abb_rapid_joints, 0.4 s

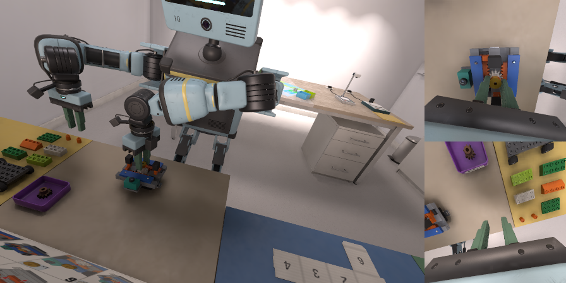R joints 132 77 -88 123 96 -96 51, 423 -370 141, 0 0 -100, -8 -100 0, 27. L joints 140 -9 -108 82 -72 72 161, 454 -121 81, 0 0 -100, -97 25 0, 23. Torso joints 270. Base. Camera 923 126 514, -85 -7 -52, -18 97 17
T_ROB_R: MoveAbsJ [132.2,77.0,-88.4,122.9,95.7,-96.0,50.6], vmax, fine, tool0;
T_ROB_R: g_MoveTo 27.3;
T_ROB_L: MoveAbsJ [139.9,-8.9,-108.2,81.8,-71.9,72.3,161.0], vmax, fine, tool0;
T_ROB_L: g_MoveTo 23.5;
Set_torso [269.8];
Set_base [0.0,0.0,0.0];

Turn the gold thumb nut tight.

T_ROB_L: MoveAbsJ [138.7,-8.5,-106.8,81.7,-73.4,73.7,144.4], vmax, fine, tool0;
T_ROB_L: g_MoveTo 0.2;
